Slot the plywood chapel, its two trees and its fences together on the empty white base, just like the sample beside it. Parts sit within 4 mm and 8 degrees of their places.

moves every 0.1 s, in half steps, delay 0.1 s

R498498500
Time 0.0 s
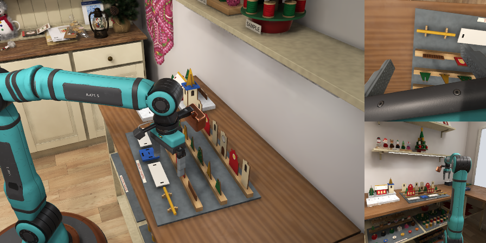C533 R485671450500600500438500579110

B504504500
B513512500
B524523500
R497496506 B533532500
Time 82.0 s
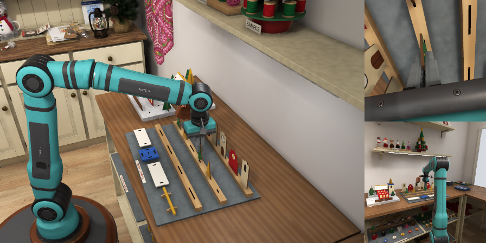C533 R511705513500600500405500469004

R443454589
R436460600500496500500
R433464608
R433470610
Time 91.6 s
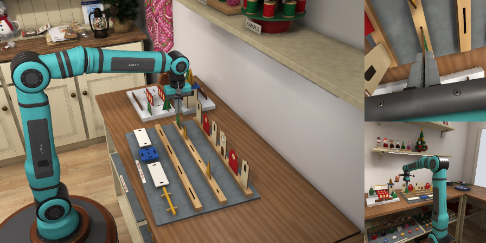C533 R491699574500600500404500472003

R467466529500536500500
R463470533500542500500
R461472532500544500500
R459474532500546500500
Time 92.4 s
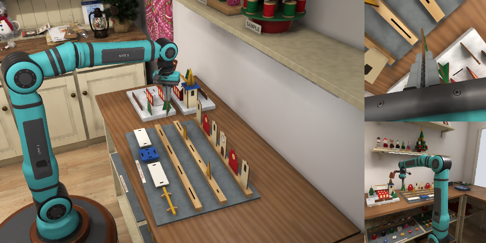C533 R478689585500600499403500522003

R458476534502544500500
R461476532500546500500
R461478532500546500500
R461478532500546500500
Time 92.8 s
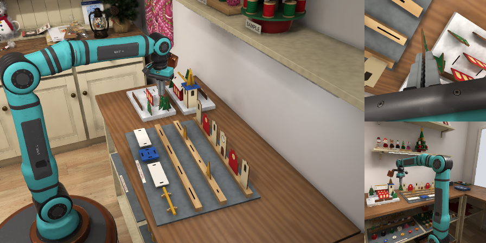C533 R472685591500600500413500549003

R461478532500544500500
R461476532500544500500
R459478532500546500500
R459478532500546500500
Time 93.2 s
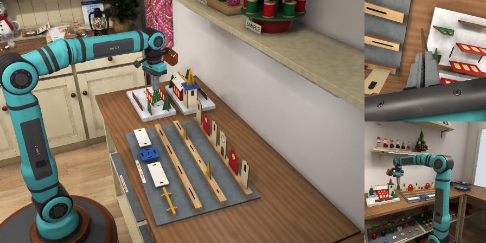C533 R465682597500600500429500571003

R461482532502544500500
R463486531502542500500
R467492527500536502500
R474500522500530502500
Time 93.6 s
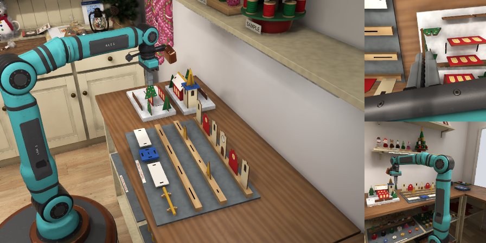C533 R458679603500600500451500587003

R485512515500518500500
R491520505500510500500
R496516500
hold
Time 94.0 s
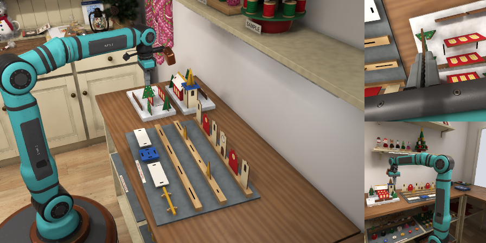C533 R456681606499600500461500592003

R498502498
hold
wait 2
R498502500500500498500
R498506500
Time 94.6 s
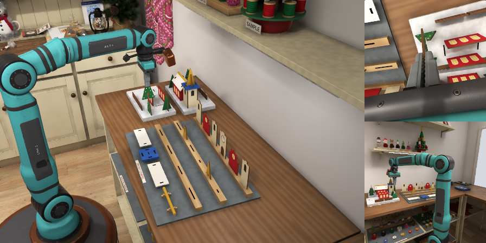C533 R455682606499600500462500592003

R498510500
R498510500
R498512498500502498500
R498512498
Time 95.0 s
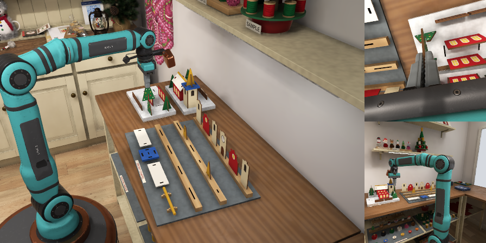C533 R455684606500600500462500592003

R498512498
R498512500
R498512500
R498510498
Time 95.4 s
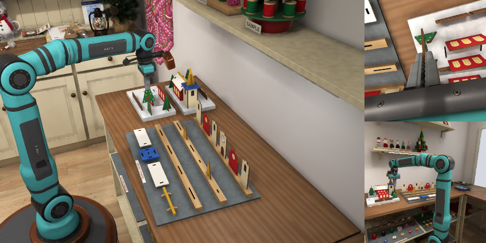C533 R455687606501600500462500593003

R500510498
R500510498
R500512500
R498512500
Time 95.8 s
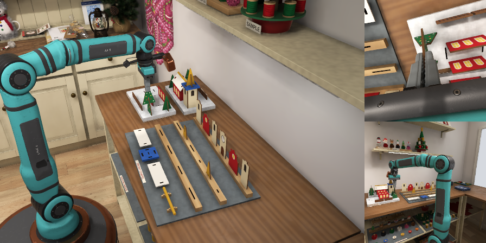C533 R455689606501600500462500593003

R498512498
R498510498
R498510498
R498510500
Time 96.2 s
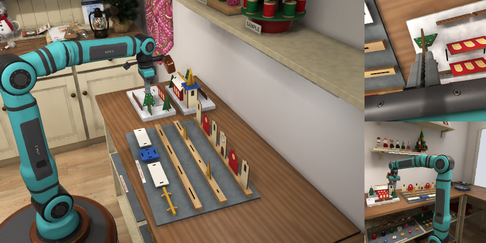C533 R455691606501600500462500593003

R498510500
R500510498
R500512498
R498512498
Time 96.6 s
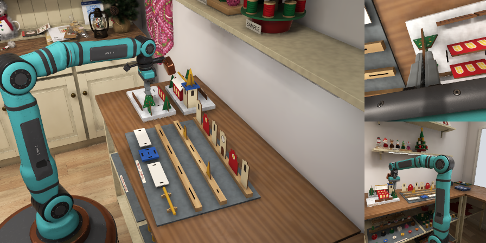C533 R455694606501600500462500593003

R498512498
R498510498
R498510498
R498510500
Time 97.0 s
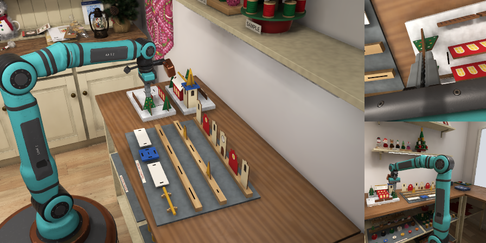C533 R455696606501600500462500593003

R498512500
R500512500
R500512498
R498510498
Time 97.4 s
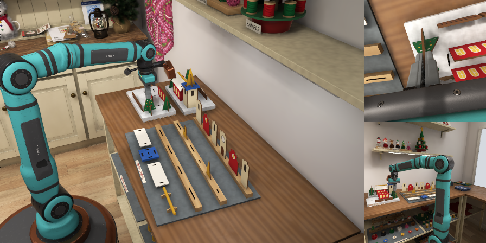C533 R455699606501600500462500593003

R498510498
R498510498
R498512500
R498510500
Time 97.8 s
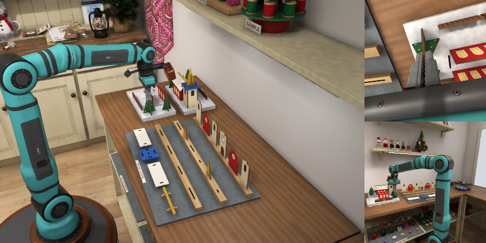C533 R455701606501600500462500593003

hold
R500500498
R500500498
hold
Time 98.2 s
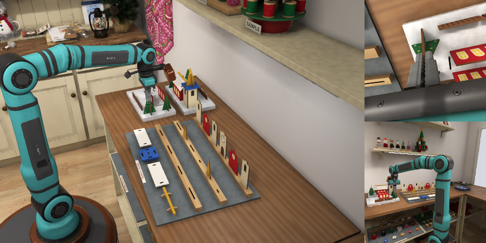C533 R455702606501600500462500593003

hold
R498500498500498500514
hold
R498498500
hold
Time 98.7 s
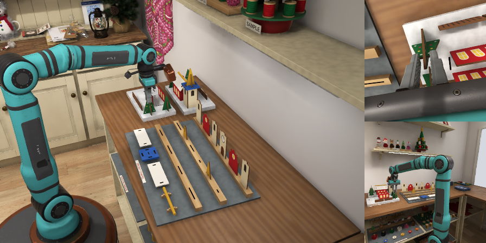C533 R455702606500600500462500592017

hold
hold
R500482498
R500466498
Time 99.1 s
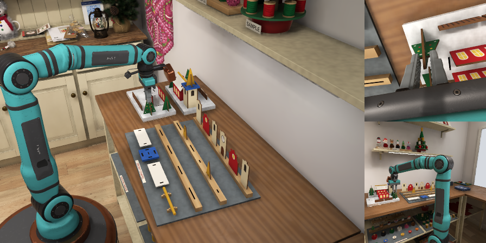C533 R455702606500600500462500592017

R500444496
R505432492500496500503
R522428482500484500500
R541432470500472500503
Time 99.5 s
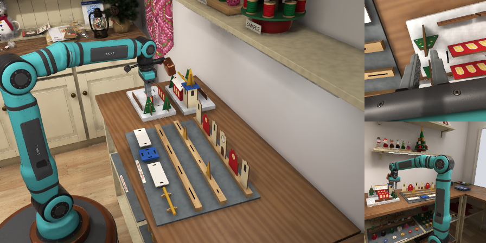C533 R456693605500600500460500592020

R558440461500464500500
R565450456500458500500
R567462452500456500500
R567472452500456500500
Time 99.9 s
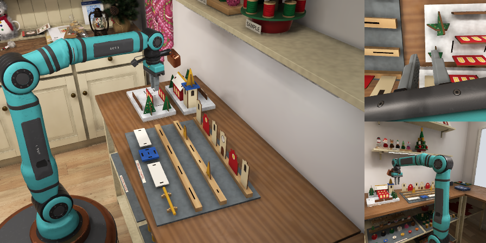C533 R466683599500600500441500580021

R569480452500456500500
R569488452500456500503
R569492452500456498500
R567498452500456498500
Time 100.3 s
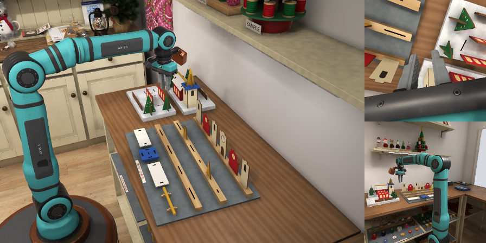C533 R479680590500600501421499561024

R567500452500454498500
R567502452498454500500
R567504452498456500500
R567506454498456500500
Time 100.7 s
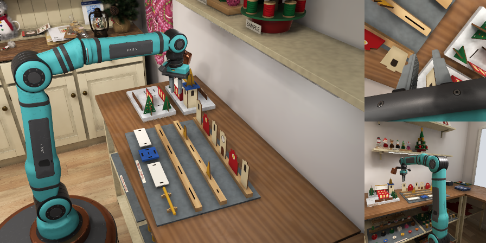C533 R491680582500600501407500537024

R567508454500456500500
R567510454500456500500
R567510454500456500500
R567510454500456498500
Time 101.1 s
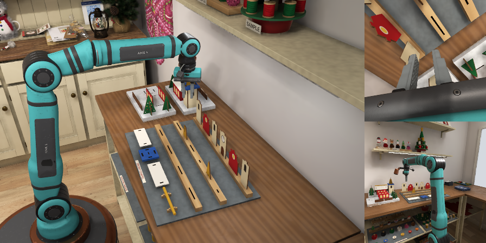C533 R502682575500600501401500514024

R567512452500456498500
R565516454498456498500
R560522458498458500500
R552524463498464500500
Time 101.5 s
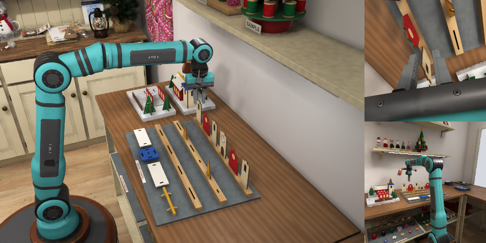C533 R515685566500600501402500483024

R535528475500476500500
R519528486500488500500
R505520494
hold
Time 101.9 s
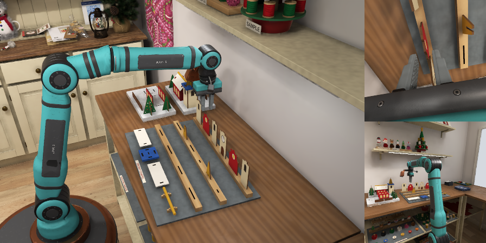C533 R522690561500600501405500469024

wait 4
R498496502
hold
R496496502
hold
hold
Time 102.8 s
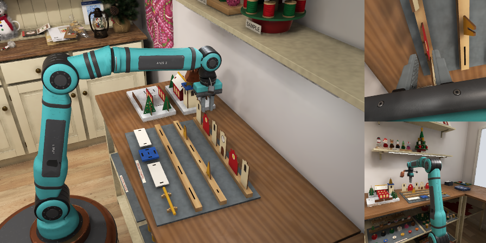C533 R522691562500600500405500469024

R498512502
R498530502500498498500
R496552502
R496564500
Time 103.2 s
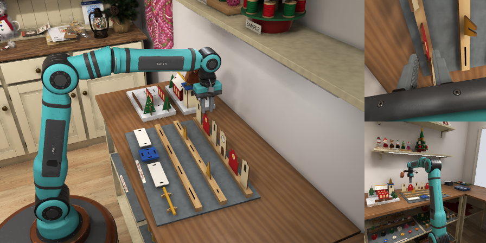C533 R522693562500600500405500469024

R496562500
R498548500
R498526502
hold
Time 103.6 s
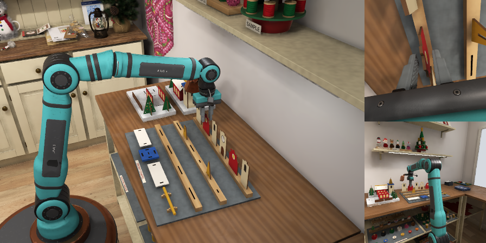C533 R522704562500600500405500468024

hold
R498496500500500500476
hold
hold
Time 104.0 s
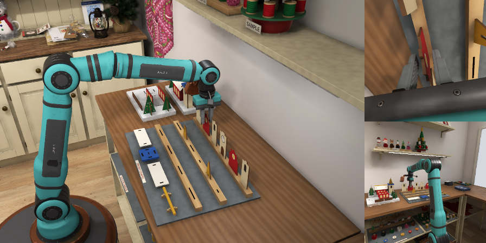C533 R521706562500600500405500468024

hold
hold
hold
R498484500
R496466502
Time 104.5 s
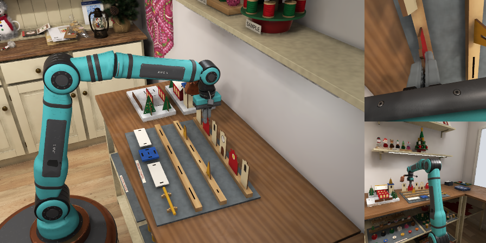C533 R522705562500600500405500468003

R492446503500502500500
R481434506500506500500
R456428520500516500500
R428432533500528500500
